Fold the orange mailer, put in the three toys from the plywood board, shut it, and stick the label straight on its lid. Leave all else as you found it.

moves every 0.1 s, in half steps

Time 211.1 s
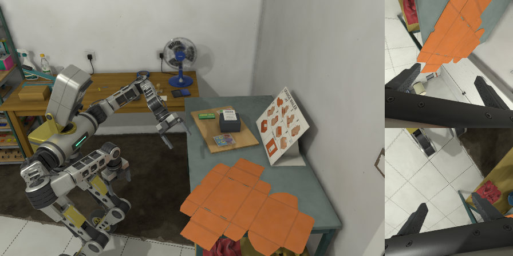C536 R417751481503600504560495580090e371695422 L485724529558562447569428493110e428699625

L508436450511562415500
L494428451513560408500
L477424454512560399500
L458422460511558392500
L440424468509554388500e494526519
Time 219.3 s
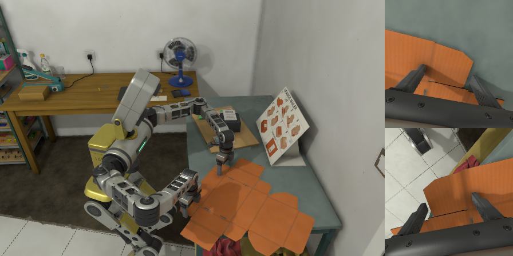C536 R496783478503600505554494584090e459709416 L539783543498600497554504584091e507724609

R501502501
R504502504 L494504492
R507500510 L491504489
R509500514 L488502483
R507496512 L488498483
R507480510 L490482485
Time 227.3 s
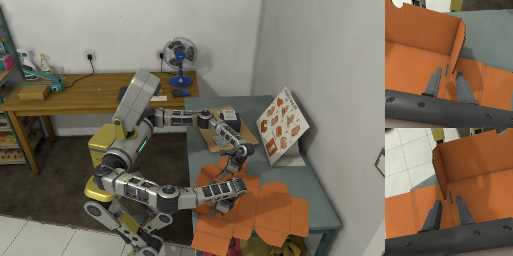C536 R518775467454588514528499596030e476718436 L535775524455588513528500596030e514721573

R546486483492500479500 L548488490494500480500
R578476466490500466521 L584478486489500468521
R590474450492502459500 L604476491485500461500
R590478436491502456522 L612478503482500458522
R585480426491502454500 L614480513480500457500
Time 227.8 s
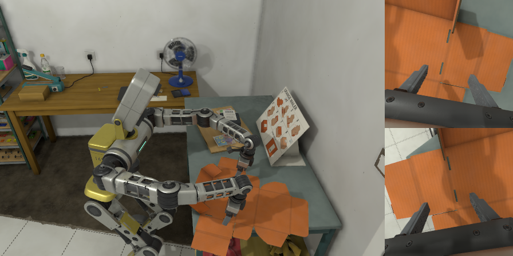C536 R537770457482598507528498596090e476713438 L556770523481598503528503596090e514716570

R571484433494502459500 L600484517483498462500
R541492459498500476500 L558492511491498478500
L520498502
hold
L500500500
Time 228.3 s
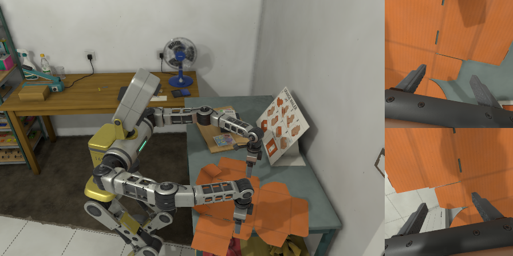C536 R547768448501600505528495596090e475712435 L570768525498600495528505596090e514715572

R501508499 L503508500
R508530497 L507532498
R513554498 L508554494
R510564501 L507562493
R504556504 L504556493
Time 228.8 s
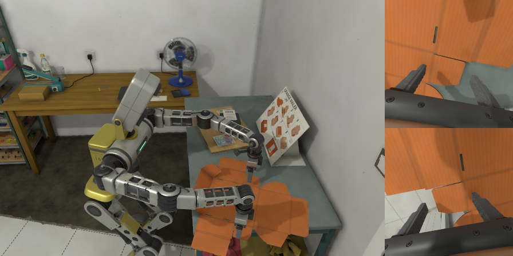C536 R549777447501600505528495596090e476718438 L571777524498600495528505596090e514720569

R503540506 L500542492
R503524508 L498524493
R503510506 L498510496499500499500
hold
hold
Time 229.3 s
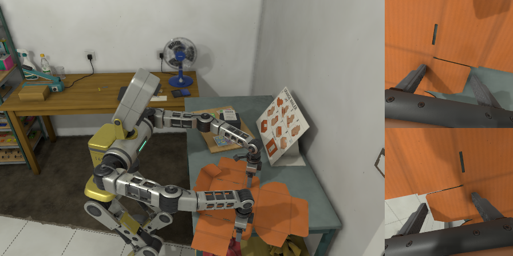C536 R549783449501600505528495596090e477721439 L571783523499600495528505596090e514723568

R500502506 L498502493
R503500511 L495502487
R505500513 L494502483
R505496513 L494500483
R502482513 L495484485
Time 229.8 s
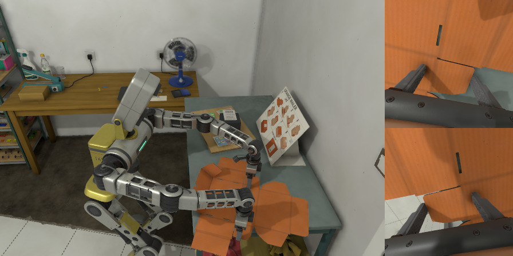C536 R550783450501600504528495596091e478721441 L571783521499600496528504596091e513723567

R505462518501500499500 L494462480
R510434539 L487432461
R516422553 L483422448
R507458528507498498500 L491456472492502503500
R494506480510498498487 L505504518490502505487
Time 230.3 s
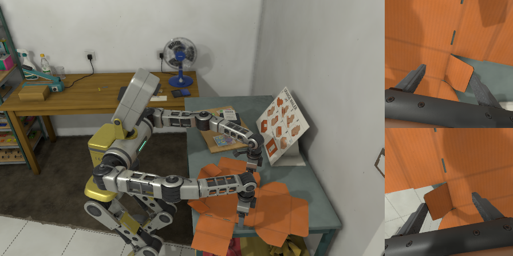C536 R551769456502600504528495596090e479714445 L569769516499600495528505596090e513716562

R486524451510500498500 L516524548490500505500
R484526452508500497488 L516526550492500503488
R490544469513500495500 L510544531489500503500
R497560489515500495500 L502560510485500505500
R501542499 L500542500489500503500
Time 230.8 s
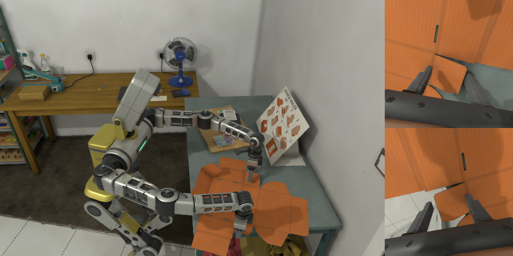C536 R549780447504599515528484595066e474720433 L572780525495599485528516595066e514723573

R501514501504500498500 L500514500
hold
hold
R503498511 L497500494
R506492525 L493494488499498501500
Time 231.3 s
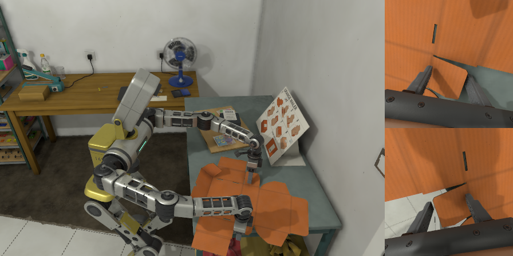C536 R549781448505598517528482594066e474722433 L571782524495598483528517594066e514724573

R510466534508500497500e503478508 L491464475490498502500
R511440538517498494490e501474501 L489436465483500503490
R512442552517498494500e504480507 L483440448483502506500
R515464560513500498494 L480462440489502506492
R518482563 L480480437493500502500
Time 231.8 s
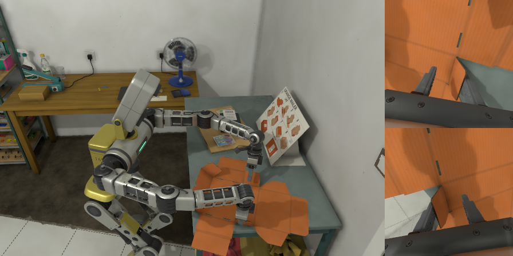C536 R552770459508596527527472592051e476717437 L568770514492596473527528592050e514720571

R520496563503500500500 L480496437
R519516559506500497500 L482516440493500502500
R514532549510500495500 L486532448489500503500
R510544536511500497500 L489544465489500503500
R506548522511500497500 L494548478492500503500
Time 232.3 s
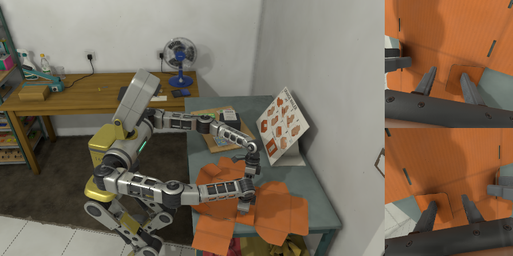C536 R556775473510594533526465590050e479721445 L564775499490594466526535590049e513724564

R503532508 L498532490
L500512497497500500500
hold
hold
R501490490486500498500 L506488508511498488500
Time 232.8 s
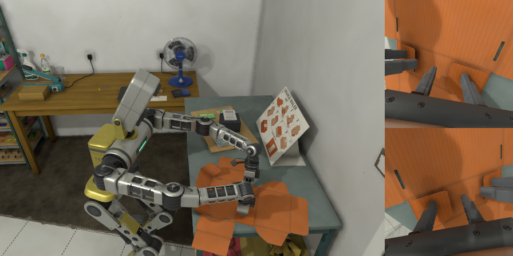C536 R556778475511593536526463589050e479723444 L563778498490593464526537589050e513726564

R502472477470500494494 L512470519522498479494
R503462459463502496500 L524460536529498478500e501452499
R504468443463502501492 L534466546532498481492
R503482429465502505500 L543482559531496485500
R500492426469502507484 L540496565529496489484
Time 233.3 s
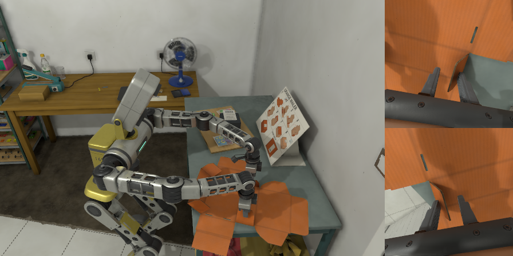C536 R557772462512599506527491596036e480715447 L570771509507599489528509596036e513717563

R500500453480502503500 L525502543518498492500
R501502484 L509502514
L501502501
hold
R499500501500500500480
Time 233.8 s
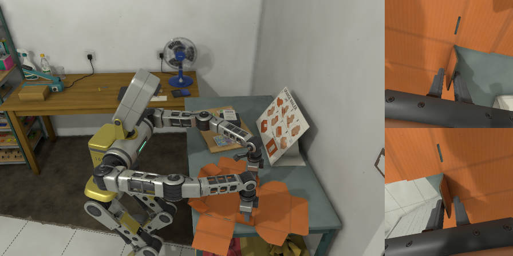C536 R557772456510599497527500596020e480715448 L574772514511599497528500596020e513717562

L500500500501500501497
R500500500
hold
hold
hold
hold
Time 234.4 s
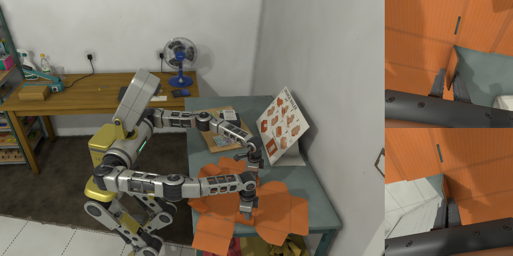C536 R557772456510599497527500596002e480715448 L574772514510599498528500596017e512717561

R496496502497500489500 L493496502499500501500
R490492502494500478500 L487492505500500503500
R487490502493500472500 L485488505
R487492502492500473500 L483490503500500503500
R485490505489500468500 L480490506502500507500
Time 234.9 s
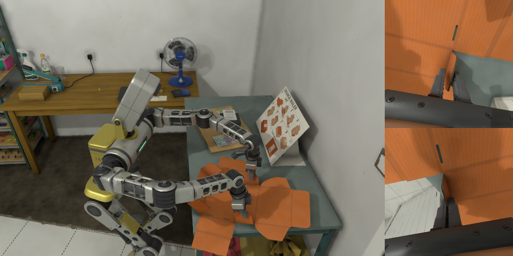C536 R554769457531595490528501596002e473709434 L570769515508600498527500596017e513715566

R479490505487498458500 L473490508505500513500
R472490507486498448500 L466490510506500520500
R466494510484498444500 L462492511508500527500
R469498512484498450500e474490473 L465496511508500527500
R482502510492498471500e490496490 L479500505505500518500
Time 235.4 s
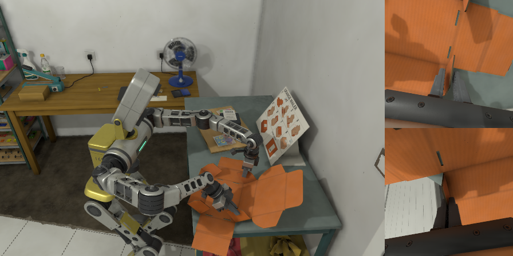C536 R547766459570568480528500596002e463702422 L561767518488599503527500596017e513715563

R495504506e499500499
hold
L500500500
L500500500500500500483
hold
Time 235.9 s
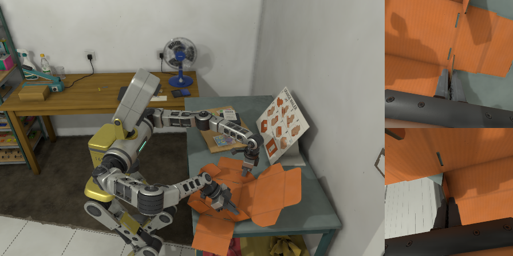C536 R547766459571568480527500596002e462702421 L561767518486599504528500596003e512715561

hold
hold
R499504501499500501516
hold
R501502501500500500500 L500500500
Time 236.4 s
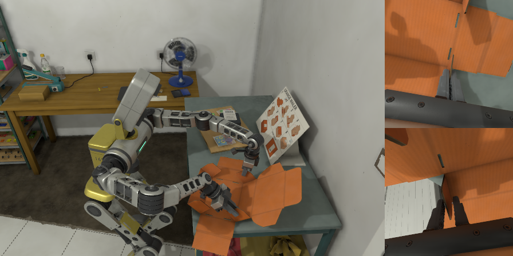C536 R547767459570568480527500596018e462702421 L561767518486599504527500596002e512715561

hold
R500500500500500503500 L500502500500500494500
R492502500503500511500 L494504503495500485500
R486502503506500520500 L490504505494500475500
R483502503506500525500 L487506505491500472500
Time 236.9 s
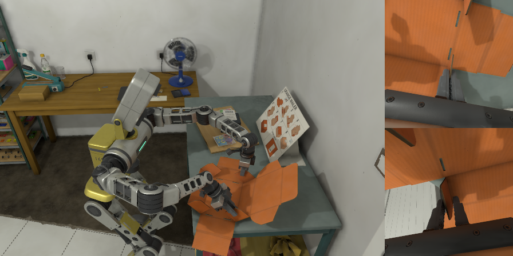C536 R545767460563575482527500596018e462701421 L559767518498600501527500596002e513714571

R483504503506500525500 L487506505491500472500
R483502503508500524500 L487508505492500471500
R478506506509500528500 L483512506490500464500
R471512508510500534500 L479518508487500452500
R468518511510500536500 L475522509484500447500
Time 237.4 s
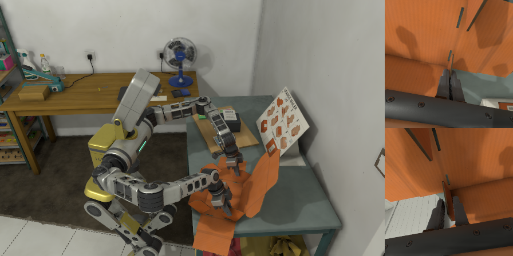C536 R538769461540591489527500596018e463700422 L554770520534593491527500596002e512712591

R466524510510500536500 L475528509484500444500e486498556
R465528511511500538500 L476532508484500444500e490506540
R475520509509500528500 L480526503489502459500
R490510505 L490514502495502485500
L497508500500500500500
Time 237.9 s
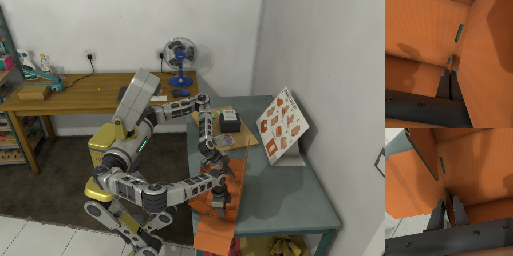C536 R532774463518598495527500596018e465703424 L549774521565574482527500596002e510713600

hold
hold
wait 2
R500500500500500500482
hold
hold
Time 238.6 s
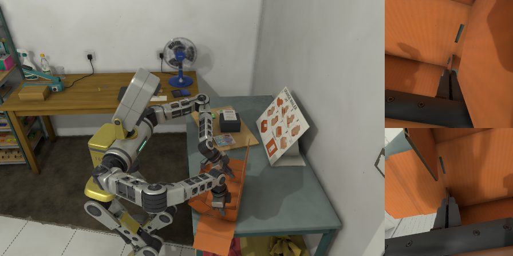C536 R532774464519598495527500596002e465703424 L549774521565573482527500596002e510714600

hold
L500506500500500503533
R500502497 L500502500
R501504499 L501496501
R501506499
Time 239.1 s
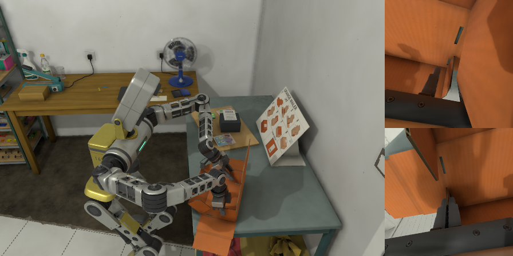C536 R532774463518598495527500596002e465703424 L549774521565574481527500596035e510714601

L503498500
hold
hold
L458486513503500508508
L419472525505500510510
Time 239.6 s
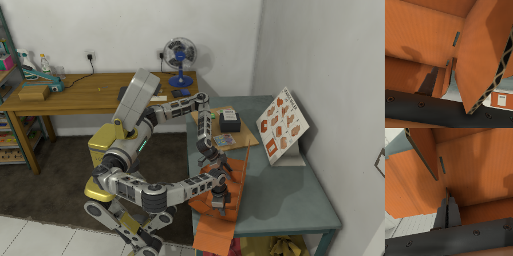C536 R532774463518598495527500596002e465703424 L543772523562577482527500596045e509712602

L406480530498498487500
L419496525492498465495
L468506508489500468500
L517512494494500483488
L527512492498500493500
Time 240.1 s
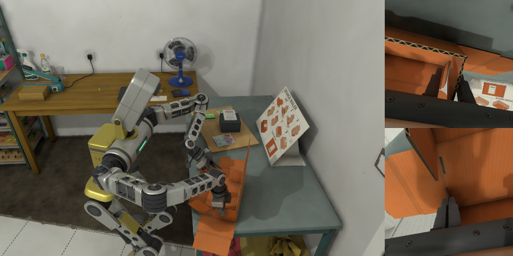C536 R532774463519598495527500596002e465703424 L534771526576562479526500596028e509715604

L513506495499500499472
hold
hold
hold
L504504501503500503500
L511514500511500524500
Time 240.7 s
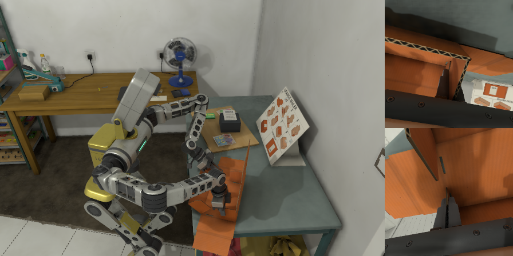C536 R532774463519598495527500596002e465703424 L534772525575562478527501596002e509716604

L521526498517500546500
L521534498519498556500
L518536498519498556500
L513538498517500549500
L510536498513500539500
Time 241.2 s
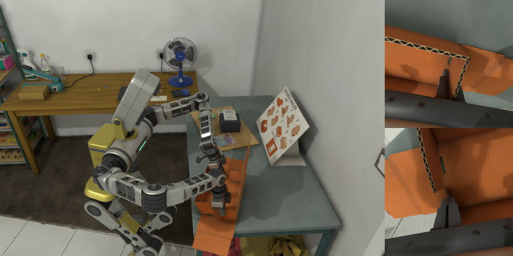C536 R532774463519598495527500596002e465703424 L539778524537592489527501596002e510712600

L506530500509500525500
L503522500505500510518
L503518500501500501500
hold
hold
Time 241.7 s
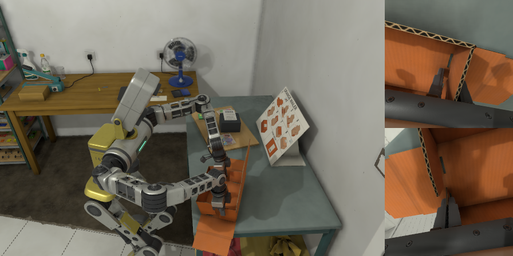C536 R532774463519598495527500596002e465703424 L539780524524597493527501596020e511713597

hold
hold
L518514495498500490504e501498493
L536512487495502479495
L541510486495502473500
L532506489494500475500
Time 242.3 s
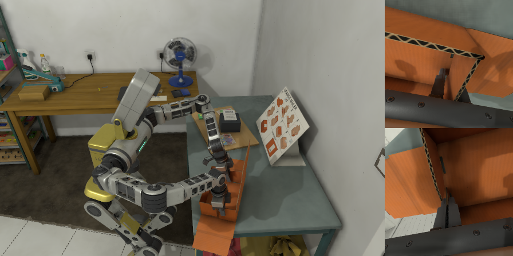C536 R532774463519598495527500596002e465703424 L546780522537592489528500596015e511712596

L520506494495500482500
hold
hold
hold
R501504499500500503500 L503512500
R501502501502500504500 L507512498
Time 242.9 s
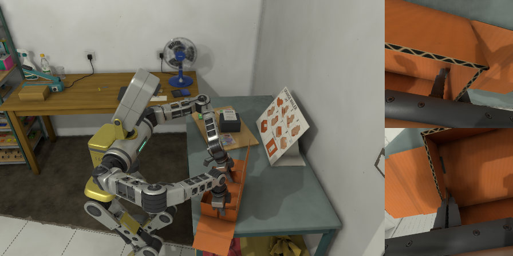C536 R532774463518598495527500596002e465704424 L548780521541590488528500596015e511712596

hold
hold
L500510500
hold
L500510500500500497485
hold
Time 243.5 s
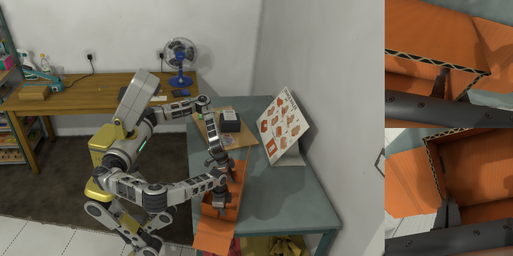C536 R532774463517598495527500596002e466704425 L549780521541590488527500596002e511713596

hold
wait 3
R501504501500500503523
hold
hold
R499500501500500500500
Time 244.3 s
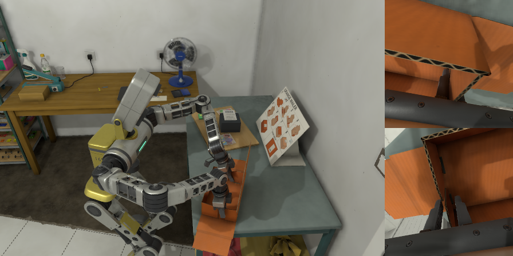C536 R532774463516599495527500596025e466704425 L549780521541590488527500596003e511713596

R490476502500500497500
R477436504498500493500
R466416490498500493490e458452474
R459424462500500500500e449460466
R458448433502500510479e448482459
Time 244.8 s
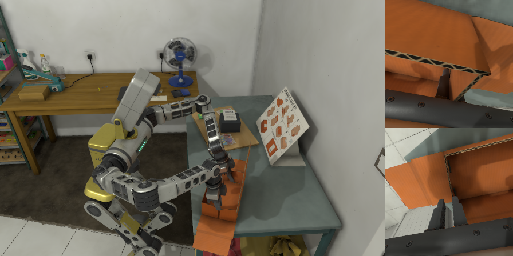C536 R525759460520598495527500596015e458696420 L549780521541590488527500596003e511712596

R463470413503500517500e453502459
R475486424505500515500e467506471
R489496462503500508500
hold
hold
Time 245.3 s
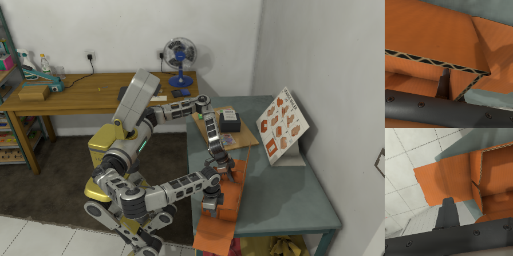C536 R520754446511599497527500596000e451696413 L549780521541590488528500596003e511713596

hold
hold
hold
R503502500
hold
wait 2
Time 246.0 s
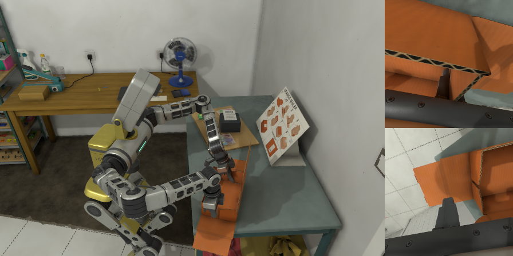C536 R520755446510599497527500596000e451696413 L549780521541590488528500596003e511713596

R492520465504500504500
R485540428510500507500
R483548413513500507500
R483548418511498505500
R483552421511498505500
